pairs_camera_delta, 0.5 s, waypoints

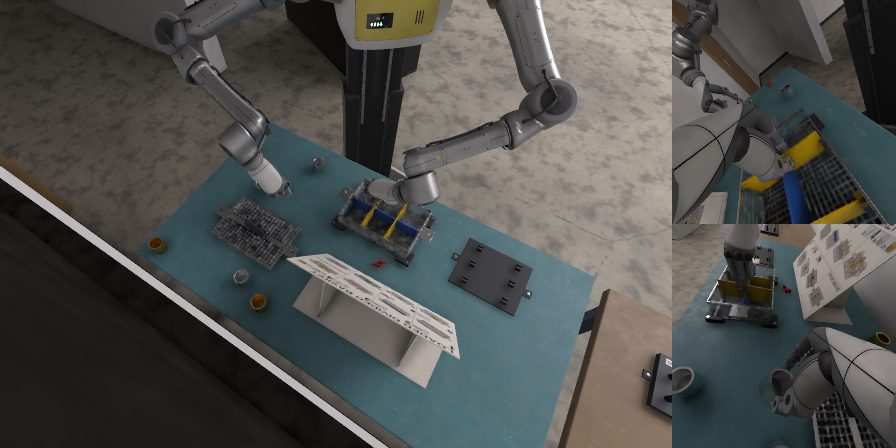R -165 -120 1116, 14 12 98, 57 80 -18, 25, tips 14 21 134, 16 76 135, 7 49 67, -11 46 60. L 130 -67 1107, -6 44 90, 84 50 -19, 0, tips 17 -42 134, 18 -60 135, 7 -49 68, -11 -47 60. Base. Camera 1843, -3 -49 -87

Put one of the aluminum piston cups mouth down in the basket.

R: position x=+34 y=+11 z=-50 rotation rx=+31.2 ry=+12.6 rz=+9.6 grip=-15 thumb thumb_x=+1 thumb_y=+36 thumb_z=-11 index index_x=+6 index_y=-35 index_z=-13 middle middle_x=+0 middle_y=+0 middle_z=+0 ring ring_x=+0 ring_y=-1 ring_z=+2 | L: position x=-52 y=-18 z=-59 rotation rx=-7.7 ry=-12.5 rz=+4.6 grip=+25 thumb thumb_x=-4 thumb_y=+21 thumb_z=+0 index index_x=-2 index_y=-21 index_z=+0 middle middle_x=+0 middle_y=+2 middle_z=+8 ring ring_x=+1 ring_y=+3 ring_z=+10 | base forward=+0 left=+0 turn_left=+0.0
